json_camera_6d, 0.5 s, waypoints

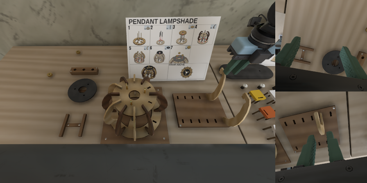R 343 -76 441, -1 54 84, 100 -1 1, 22. L -426 -44 329, -21 55 81, -5 -83 55, 76. Base. Head 0 57. Camera 531, 0 -54 -84
{"right": {"position": [0.343, -0.076, 0.441], "rotation": [-0.016, -0.840, 0.542, 1.000, -0.011, 0.013], "gripper": 0.022}, "left": {"position": [-0.426, -0.044, 0.329], "rotation": [-0.977, -0.077, -0.199, -0.046, -0.833, 0.551], "gripper": 0.076}, "base": [0.000, 0.000, 0.000], "head": [-0.001, 0.995]}

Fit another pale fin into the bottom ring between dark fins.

{"right": {"position": [0.341, -0.054, 0.474], "rotation": [-0.002, -0.841, 0.540, 1.000, 0.000, 0.004], "gripper": 0.022}, "left": {"position": [-0.426, -0.044, 0.329], "rotation": [-0.977, -0.078, -0.199, -0.046, -0.833, 0.552], "gripper": 0.076}, "base": [0.000, 0.000, 0.000], "head": [-0.001, 0.995]}
